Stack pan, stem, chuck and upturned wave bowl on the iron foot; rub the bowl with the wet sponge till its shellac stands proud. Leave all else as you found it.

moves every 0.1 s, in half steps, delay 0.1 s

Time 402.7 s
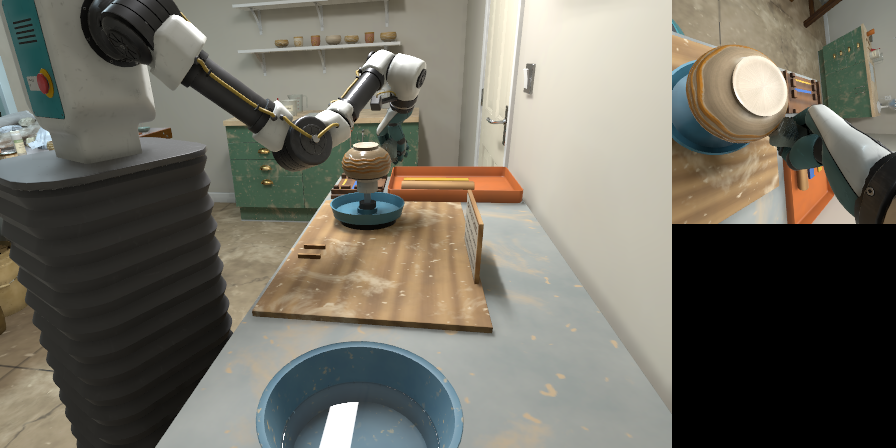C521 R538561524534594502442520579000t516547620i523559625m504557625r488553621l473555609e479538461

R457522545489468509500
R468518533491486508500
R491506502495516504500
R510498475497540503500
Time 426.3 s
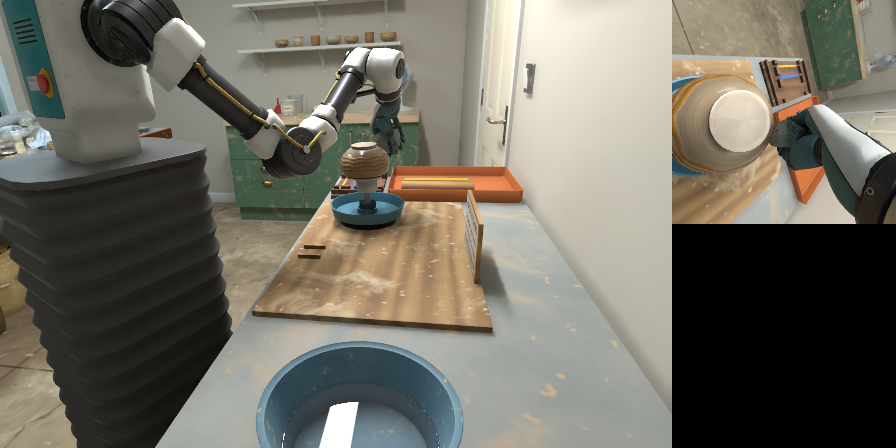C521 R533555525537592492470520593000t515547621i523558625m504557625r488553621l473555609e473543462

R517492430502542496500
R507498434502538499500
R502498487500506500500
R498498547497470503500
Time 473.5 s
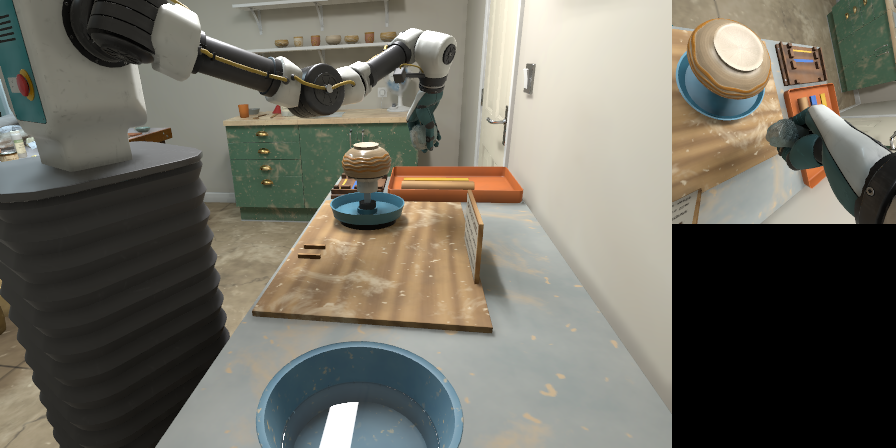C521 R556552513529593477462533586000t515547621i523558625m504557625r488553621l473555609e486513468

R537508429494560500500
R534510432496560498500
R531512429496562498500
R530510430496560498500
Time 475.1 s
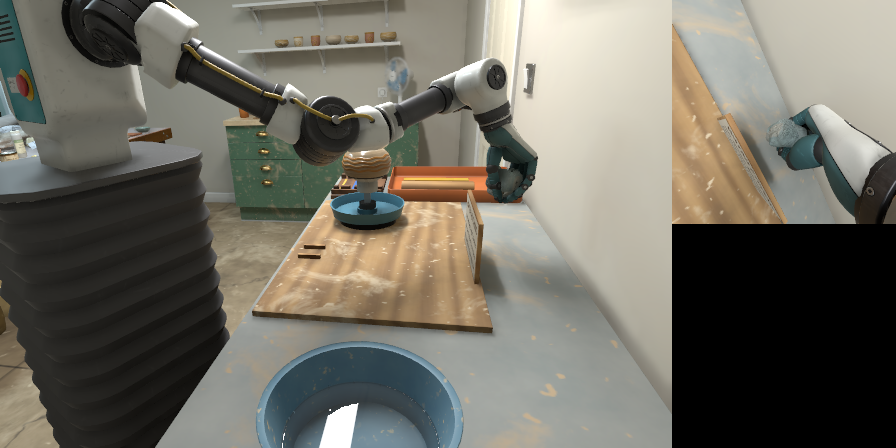C521 R578567449476595478595527514000t516547621i523558625m504557625r488553621l473555609e492528429

R506516418505560488500
R505518420505558488500
R502518416507558486500
R499518416505560485500
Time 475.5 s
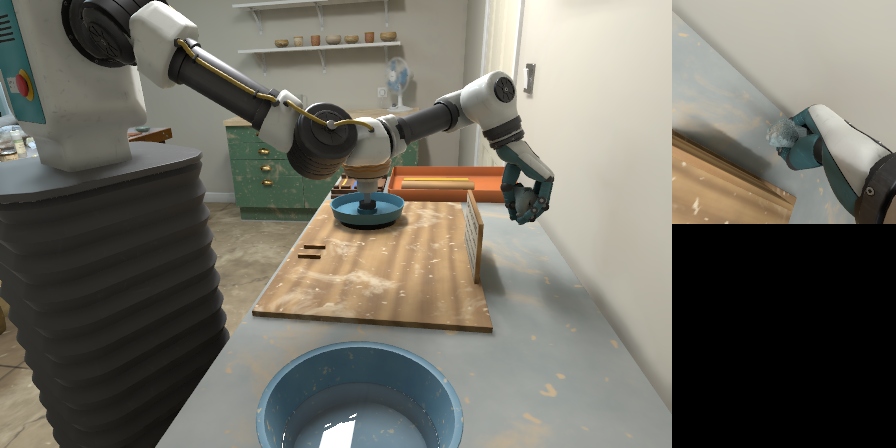C521 R580571435478597491596520478000t516547621i523558625m504557625r488553621l473555609e491529419

R497516413505560485500
R494516413504558483500
R491516410504558483500
R487516408506558482500
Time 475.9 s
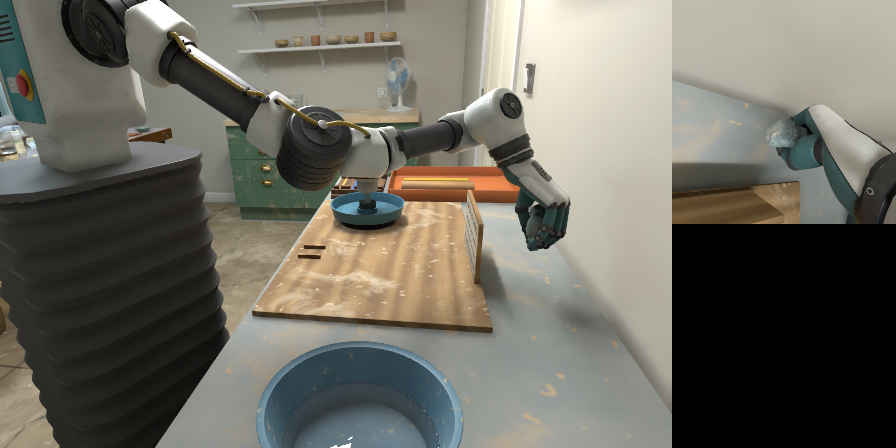C521 R580577414489599503576510436000t516546621i523558625m504556625r488553621l473555609e488529402

R483516406503558482500
R482514405502558480500
R478514400502560480500
R474512402500558482500
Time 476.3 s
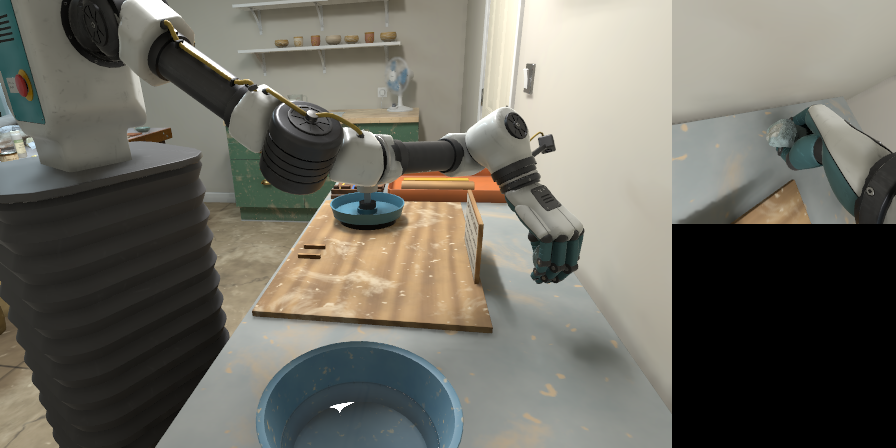C521 R577581394506600507544504410000t517546621i523558625m504556625r488553621l473555609e485524389

R472516406499556480500
R474522414498548483500
R478534437498536489500
R487542464499522493500
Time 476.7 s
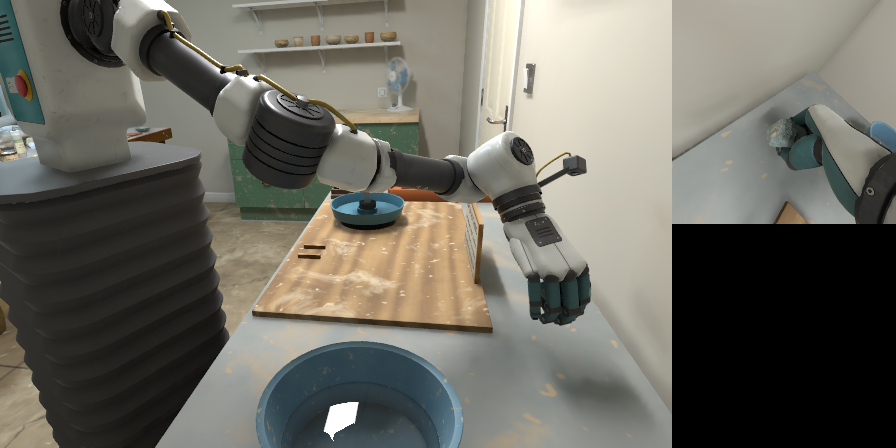C521 R573586376519598502511500401000t517546621i522558625m504556625r488553621l473555609e482522383

R493546485499512496500
R495540497
R496528501
R496514501
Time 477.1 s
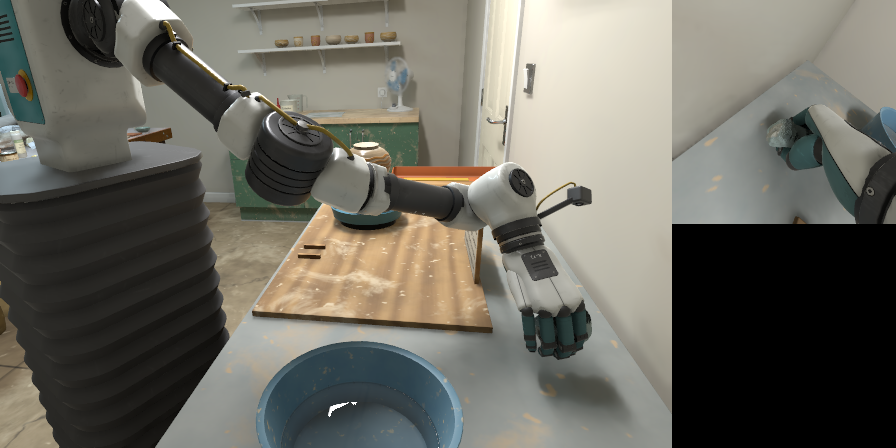C521 R573595373520598501506500400000t517546621i522558625m504556625r488553621l473555609e481528389

R496504501
R496498501
hold
hold
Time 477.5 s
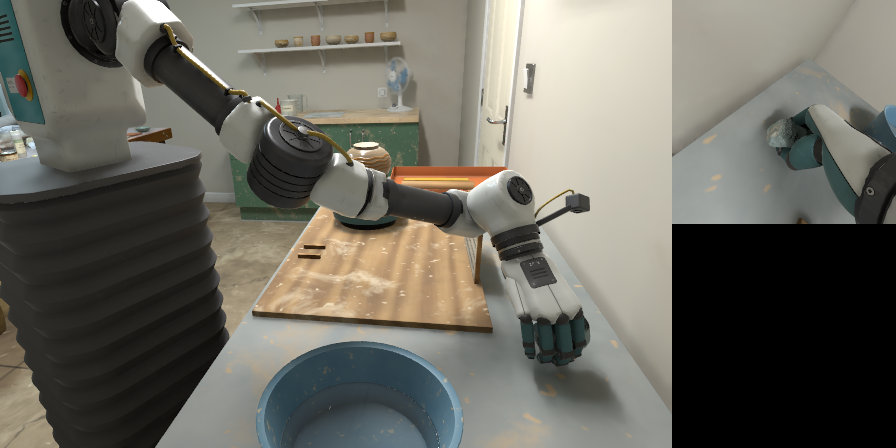C521 R573597373521598501506500400000t517546621i522558625m504556625r488553621l473555609e481530391

hold
hold
R497494503
R498492504
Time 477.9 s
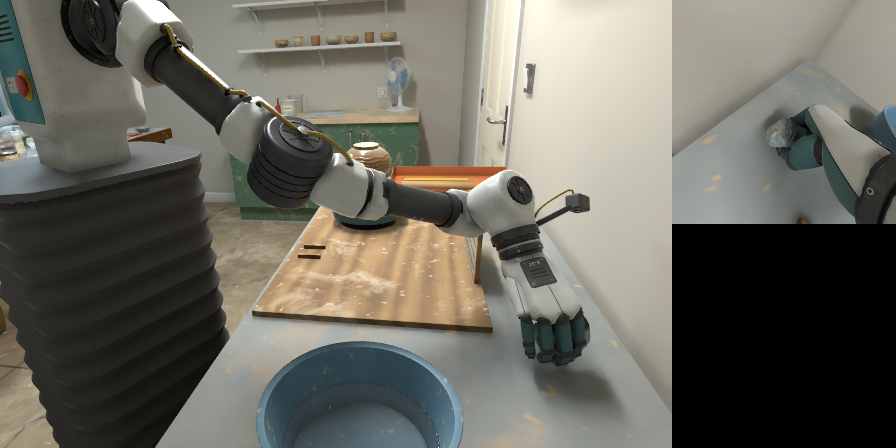C521 R573597373521598501506500400000t517546621i522558625m504556625r488553621l473555609e481530391

hold
hold
R496496501
Rt502519490i498484494m500494497r499500500l499500500
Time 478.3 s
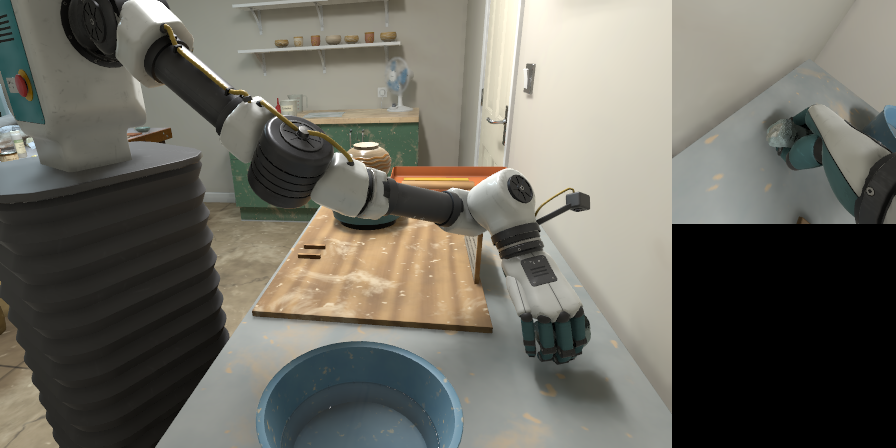C521 R573597374521598501506500400000t517546621i522558625m504556625r488553621l473555609e481530391

Rt500499501i498502500m499511502r498517504l496515502
Rt498459505i499537499m499543500r498548500l494541497
Rt497433496i499554493m500558494r498562491l498552488
Rt497435489i499552487m501545491r502545489l503544481
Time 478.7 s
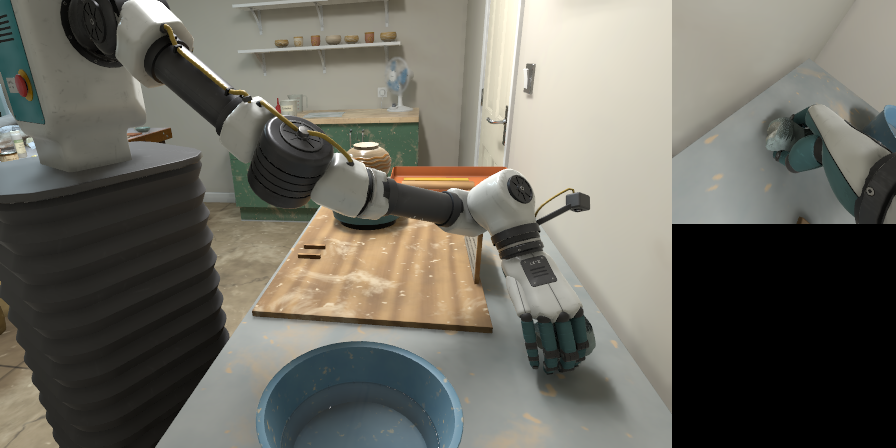C521 R573597374521598501506500400072t515508627i522594625m503596626r485598622l467594607e481530391

Rt497456481i499535484m501520493l501522486
Ri500516491m500510495r502509495l503510492
Rt502498498i500502499
Rt503505503i500495503
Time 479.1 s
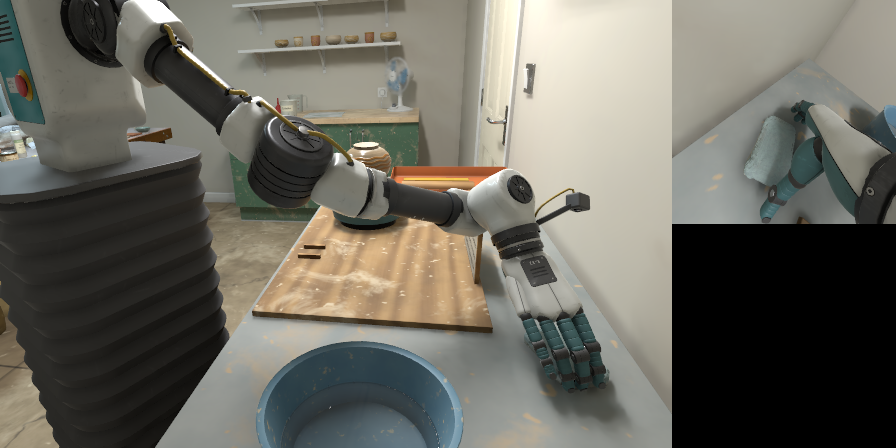C521 R573597374521598501506500400096t513466610i521626611m504620617r488621613l471618592e481530391

Ri500495503
Rt501503501
Rt500502501
hold
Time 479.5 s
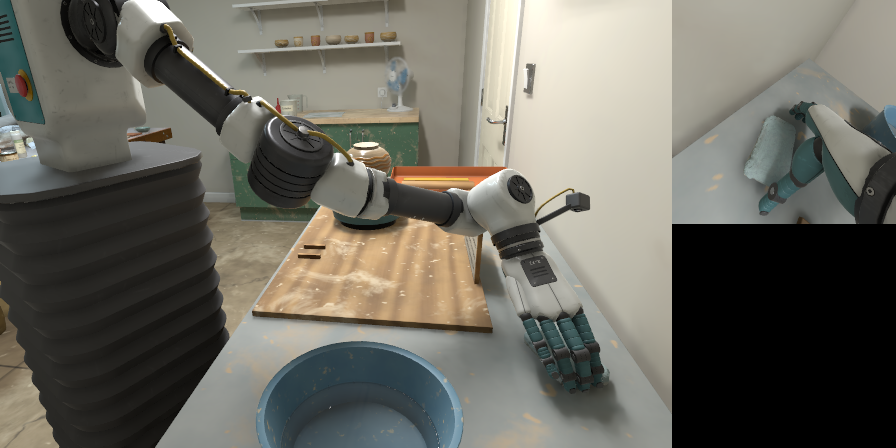C521 R573597374521598501506500400096t515472613i521621614m504621616r488622612l472618591e481530391

hold
hold
hold
hold
